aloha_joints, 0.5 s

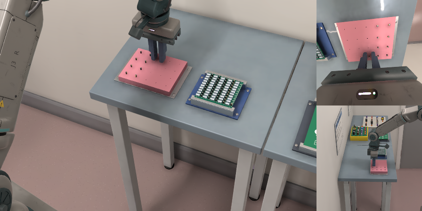R joints -16 49 -19 83 19 51 163, 653 46 834, 0 0 -100, -15 99 0, 13. Torso joints 474. Camera -48 -481 1651, 52 40 -76, 56 -83 -5
[-0.288, 0.849, -0.334, 1.453, 0.323, 0.896, 2.847, 0.11, 0.474]

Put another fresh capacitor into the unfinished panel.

[-0.290, 0.837, -0.339, 1.451, 0.320, 0.910, 2.848, 0.00, 0.474]
